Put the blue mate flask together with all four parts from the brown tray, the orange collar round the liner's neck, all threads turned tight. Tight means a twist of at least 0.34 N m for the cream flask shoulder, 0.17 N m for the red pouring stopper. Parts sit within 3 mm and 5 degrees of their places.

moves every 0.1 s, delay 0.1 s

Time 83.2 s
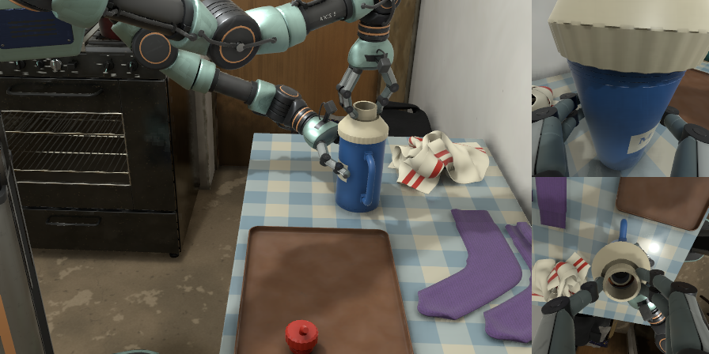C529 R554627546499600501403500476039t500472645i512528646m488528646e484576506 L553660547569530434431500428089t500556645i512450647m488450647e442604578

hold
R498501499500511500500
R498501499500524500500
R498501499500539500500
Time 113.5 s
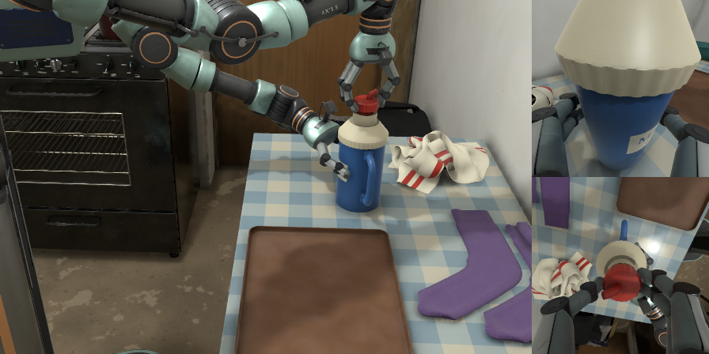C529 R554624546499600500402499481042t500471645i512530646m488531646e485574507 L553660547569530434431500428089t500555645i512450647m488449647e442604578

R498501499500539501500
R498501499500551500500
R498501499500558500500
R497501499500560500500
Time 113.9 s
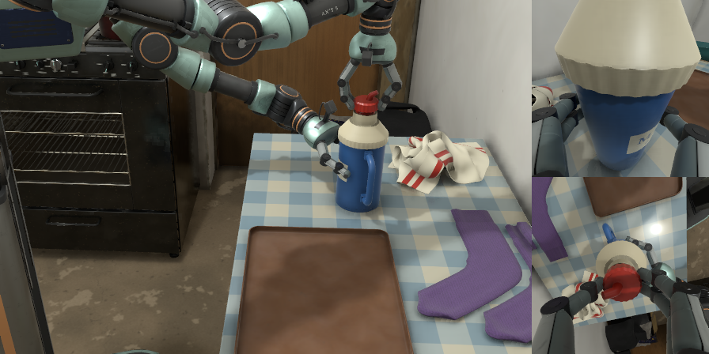C529 R554624546499600501411499545042t500471645i512530646m488531646e485575506 L553660547569530434431500428089t500555645i512450647m488449647e442604578

R497501499500559500500
R498501499500558500500
R498501499500557500500
R498501500500557500500
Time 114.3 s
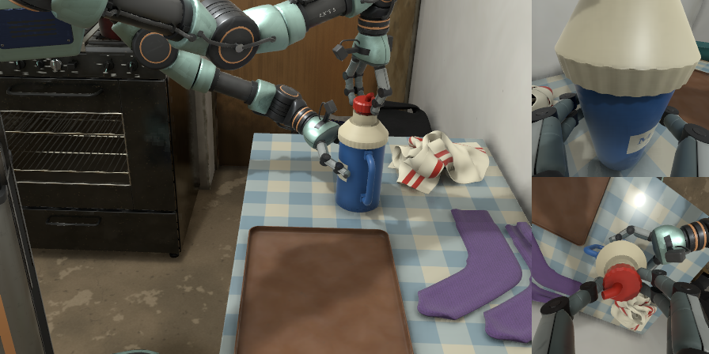C529 R553624545500600501473499596042t500471645i512530646m488531646e484576507 L553660547569530434431500428089t500555645i512450647m488449647e442604579

R498501500500556500500
R498501500500556500500
R498501500500556500500
R498501500501556500500
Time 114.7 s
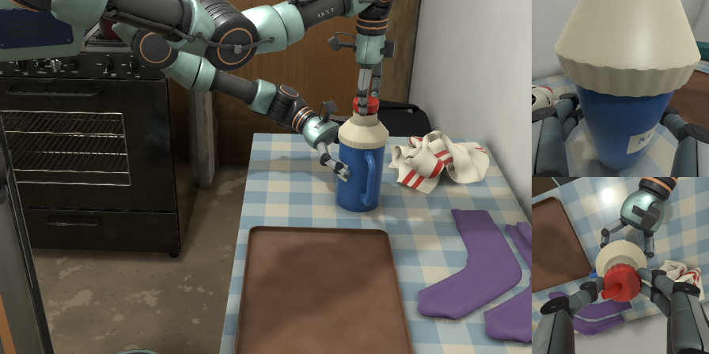C529 R553624546501600500549499587042t500471645i512530646m488531646e483577507 L553660547569530434431500428089t500555645i512450647m488449647e442604579

R498501500501556500500
R499501500500555500500
R499501500500556500500
R499501500500556499500
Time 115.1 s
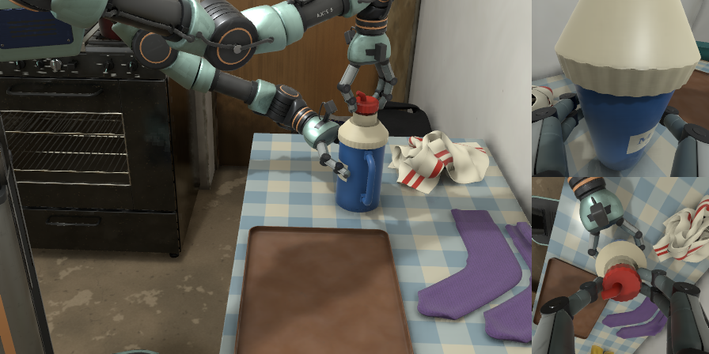C529 R553624546501600500596499527042t500471645i512530646m488531646e483577507 L553660547569530434431500428089t500555645i512450647m488449647e442604579

R499501500500556499500
R500501500500556500500
R500501500500556500500
R500501499500556500500
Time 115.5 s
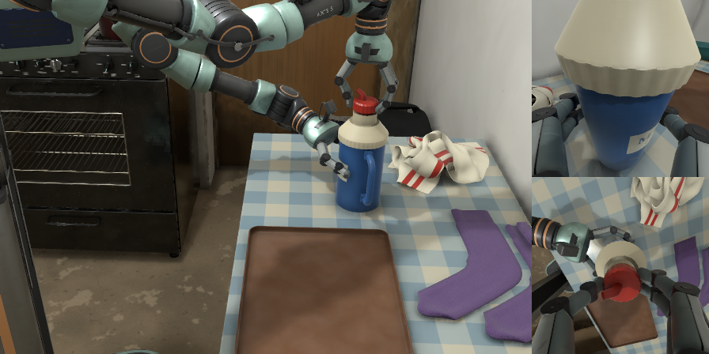C529 R553624546501600499587499450042t500471645i512530646m488531646e484575508 L553660547569530434431500428089t500555645i512450647m488449647e442604578

R500501499500556499500
R500501499500555500500
R500501499500556500500
R500501499500555500500
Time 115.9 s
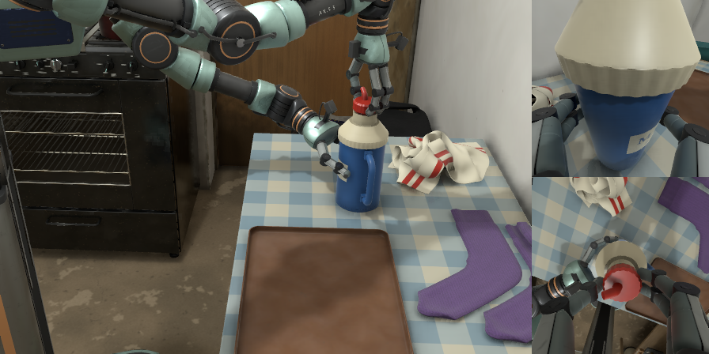C529 R553624547500600499526499403042t500471645i512530646m488531646e485574507 L553660547569530434431500428089t500555645i512450647m488449647e442604578

R499501498500555500500
R499501498500556500500
R499501498499556500500
R499501498499552500500t500525491i500480495m500479494
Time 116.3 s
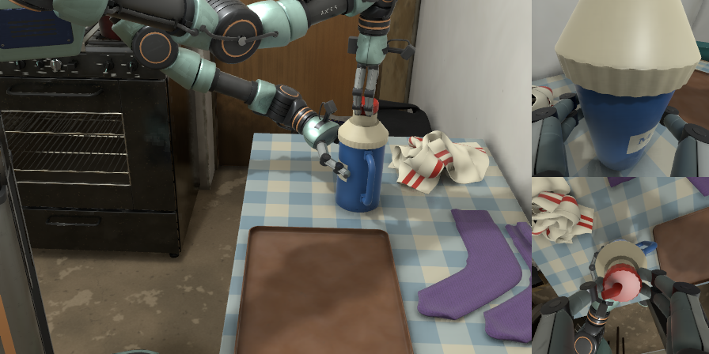C529 R554624546499600499451499413042t500471645i512530646m488531646e485573507 L553660547569530434431501428089t500555645i512450647m488449647e442604578

R499501498500535500500t500509498i500493499m500493499
Rt500499500i500501500m500501500
Rt500498500i500502500m500502500
Rt500497500i500503500m500503500
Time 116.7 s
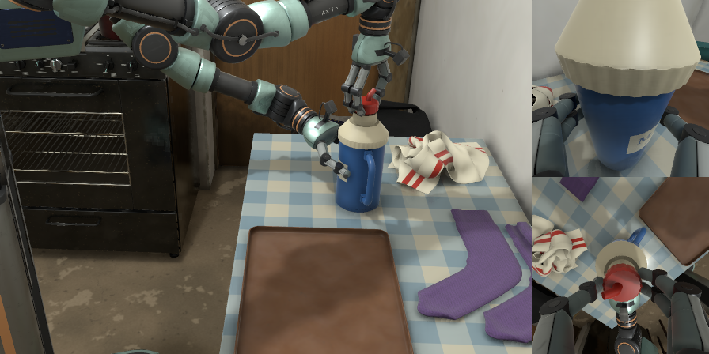C529 R554625546499600500427499432047t500469645i512532646m488533647e485573507 L553660547569530434431500428089t500555645i512450647m488449647e442604578

R498501499t500496500i500504500m500503500
Rt500493500i500505500m500504500
Ri500503500m500503500
hold
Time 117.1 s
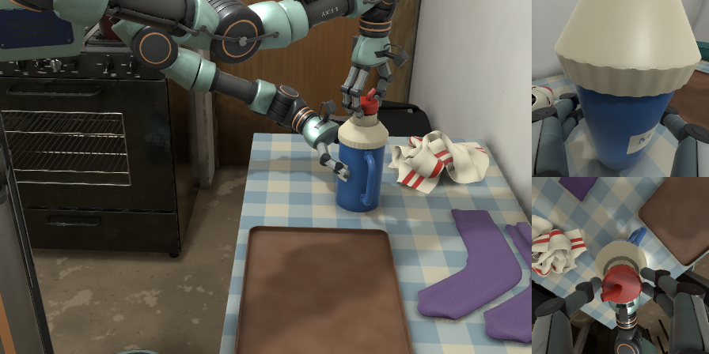C529 R554625546499600500427499432057t500463645i512537646m488537646e485574507 L553660547569530434431500428089t500555645i512450647m488449647e442604578

hold
R499499499500497500500
R498499500500478500500t500500501
R498498500500458500500
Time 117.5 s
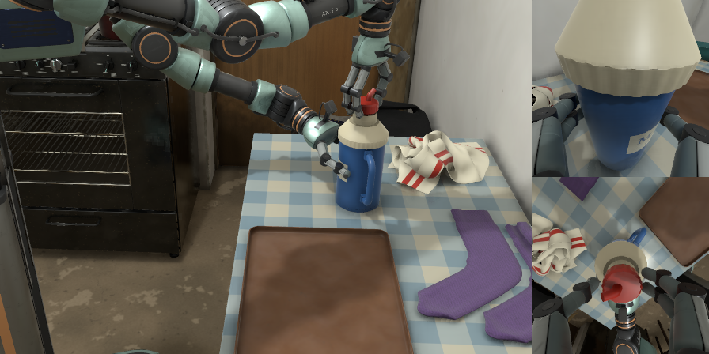C529 R554625546499600499435499424058t500462645i512537646m488537646e485573507 L553660547569530434431500428089t500555645i512450647m488449647e442604578

R497498500500447500500
R498498499500444500500
R497499499500443500500
R497499499500444500500
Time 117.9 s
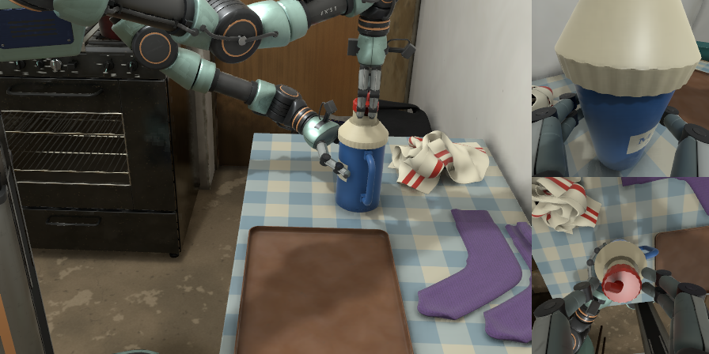C529 R553625546499600499507499400058t500462646i512537646m488537646e485574507 L553660547569530434431500428089t500555645i512450647m488449647e442604578

R497499499500444500500
R498499499500444500500
R498499499500444500500
R498499499500443500500
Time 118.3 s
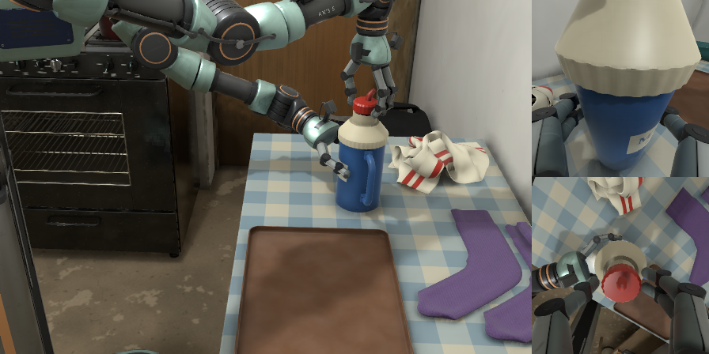C529 R553625546500600498569499427058t500462646i512537646m488537646e484575508 L553660547569530434431500428089t500555645i512450647m488449647e442604578

R498499498500443500500
R498499498500444500500
R498499498500444500500
R499499498500445500500
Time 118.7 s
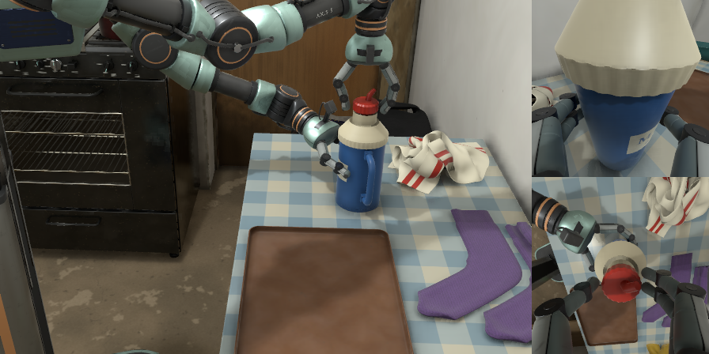C529 R553625546501600499600499509058t500462646i512537646m488537646e483577507 L553660547569530434431500428089t500555645i512450647m488449647e442604578

R499499498500444500500
R499498498500444500500
R499498499500444500500
R500499499500448500500
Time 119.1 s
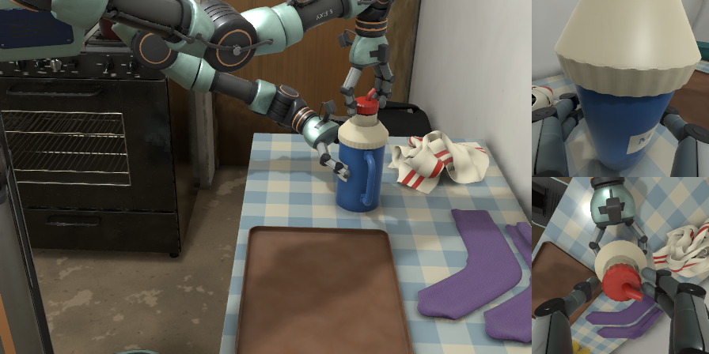C529 R553625546501600501562499578058t500462646i512537646m488537646e483577507 L553660547569530434431500428089t500555645i512450647m488449647e442604578

R499499499500467500500
hold
R498499500500498500500
hold
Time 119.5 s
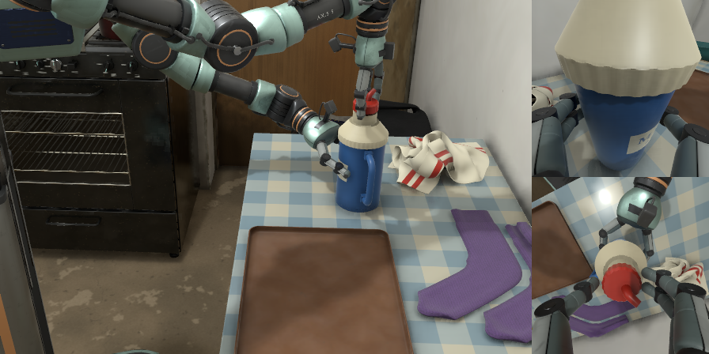C529 R553625546501600501537499593058t500462646i512537646m488537646e483577507 L553660547569530434431500428089t500555645i512450647m488449647e442604578

hold
R499499499t500504500i500496500m500496500
Rt500512500i500488500m500488500
Rt500503499i500498500m500497500
Rt500514496i500489498m500489498
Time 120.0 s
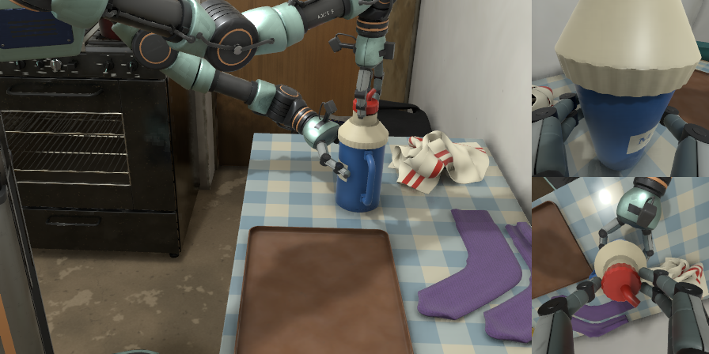C529 R553625546501600501537499593047t500468646i512531646m488531647e483577507 L553660547569530434431500428089t500555645i512450647m488449647e442604578

Rt500525491i500481495m500482495
Rt500533487i500474492m500475492
R498498499500504500500t500531488
R498498499500522500500t500532487i500474492m500474492
R498498500500542500500
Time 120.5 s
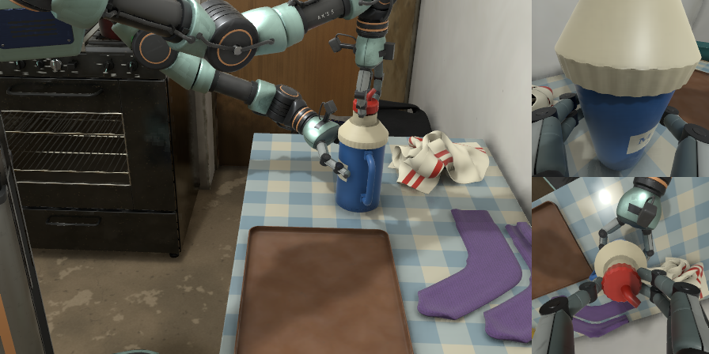C529 R553625546501600501541499591042t500471644i512530646m488530646e483577507 L553660547569530434431500428089t500555645i512450647m488449647e442604578

R498498500500553500500
R498498500500556500500
R499498500500556500500
R499498500500556500500
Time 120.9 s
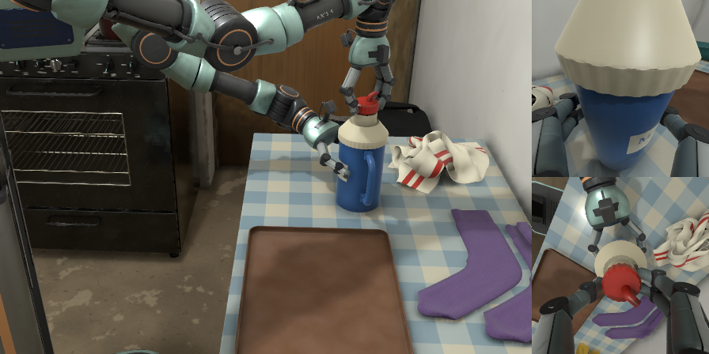C529 R553625546501600500592499539042t500470645i512530646m488530646e483577507 L553660547569530434431500428089t500555645i512450647m488449647e442604578

R499498500500556500500
R499498500500556500500
R499499500500556500500
R499499500500557499500
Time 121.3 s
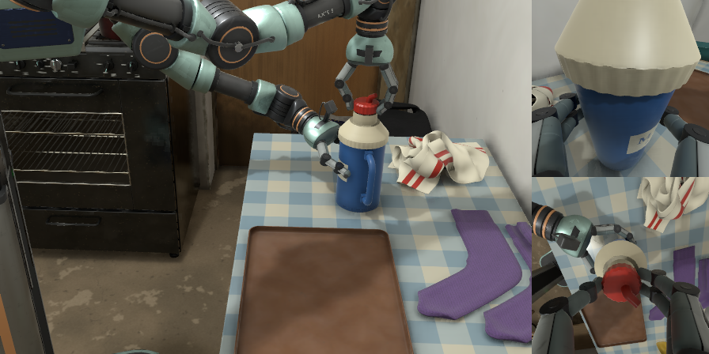C529 R553625546501600499592499461042t500470645i512530646m488530646e484576507 L553660547569530434431500428089t500555645i512450647m488449647e442604578

R499498500500556499500
R499499500500555500500
R500499499500555500500
R500498499500556500500
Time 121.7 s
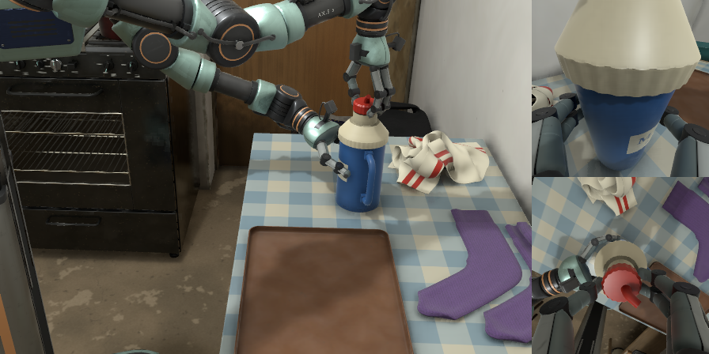C529 R553625546500600499537499407042t500470645i512530646m488530646e484574507 L553660547569530434431500428089t500555645i512450647m488449647e442604578

R499498499500556500500
R499499499500556500500
R499498498500555500500
R499498498500552500500t500524492i500480495m500480495
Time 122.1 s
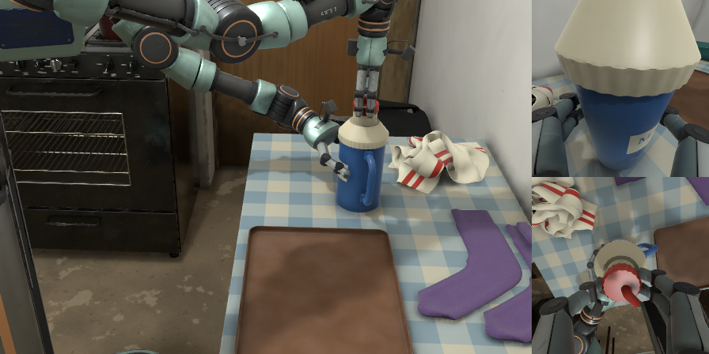C529 R553625546499600499459499409042t500470645i512530646m488530646e485574507 L553660547569530434431500428089t500555645i512450647m488449647e442604578

R499498498500534499500t500508498i500493499m500493499
R499498499500514499500t500499500i500501500m500501500
Rt500498500i500502500m500502500
R499499499500500500500t500497500i500503500m500503500
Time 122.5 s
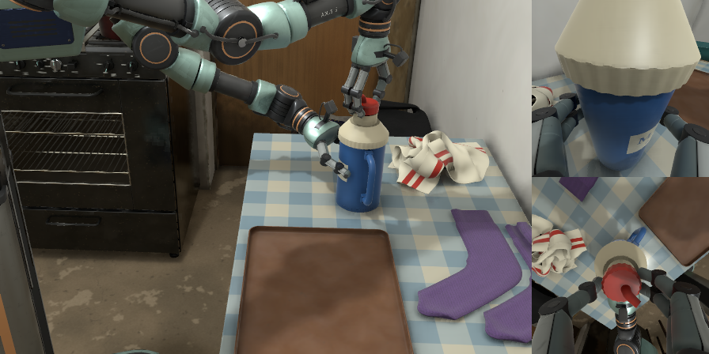C529 R554625546499600499427499432046t500469645i512532646m488531646e485574507 L553660547569530434431501428089t500555645i512450647m488449647e442604578

Rt500496500i500504500m500503500
R498499499t500495500i500505500m500505500
Ri500503500
Rm500502500
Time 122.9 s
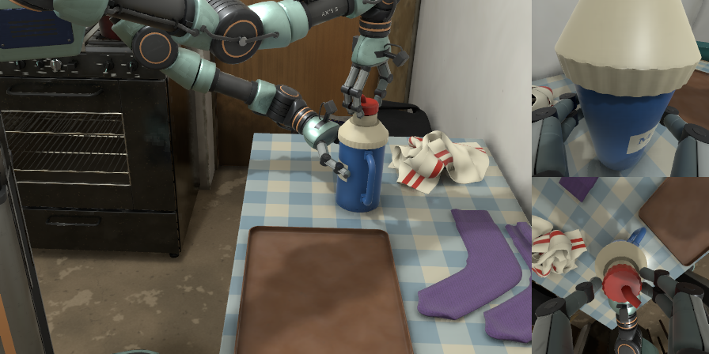C529 R554625546499600499427499432055t500464645i512536646m488536646e485574507 L553660547569530434431500428089t500555645i512450647m488449647e442604578

Rt500498501
R498499499500496500500
R498499499500478500500
R498499500500458500500
